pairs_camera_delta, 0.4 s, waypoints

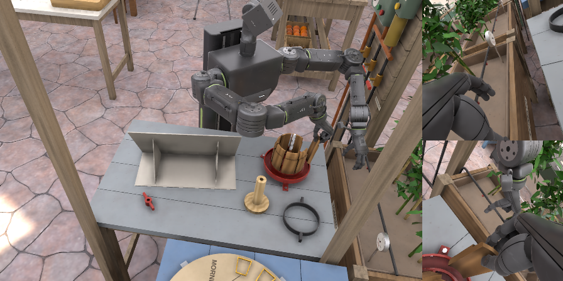R 437 -4 1330, -20 76 61, 98 14 15, 3, tips 13 32 105, 20 47 105, 4 47 105, -8 35 47, -19 36 43. L 596 88 1396, -22 74 63, -33 -67 67, 69, tips 13 2 104, 19 -80 105, 6 -81 105, -8 -34 55, -18 -34 49. Base. Camera 1837, 3 -72 -69

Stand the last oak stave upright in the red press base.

R: position x=-25 y=+5 z=+7 rotation rx=+0.1 ry=-2.1 rz=-0.7 grip=-3 thumb thumb_x=+1 thumb_y=+18 thumb_z=-7 index index_x=-2 index_y=-8 index_z=-3 middle middle_x=+0 middle_y=-9 middle_z=-5 ring ring_x=+0 ring_y=+0 ring_z=+0 little little_x=+0 little_y=+0 little_z=+0 | L: position x=+0 y=+0 z=+0 rotation rx=-0.1 ry=+0.0 rz=+0.0 grip=+1 thumb thumb_x=+0 thumb_y=+0 thumb_z=+0 middle middle_x=+0 middle_y=+0 middle_z=+0 ring ring_x=+0 ring_y=+0 ring_z=+0 little little_x=+0 little_y=+0 little_z=-1 | base forward=+0 left=+0 turn_left=+0.0
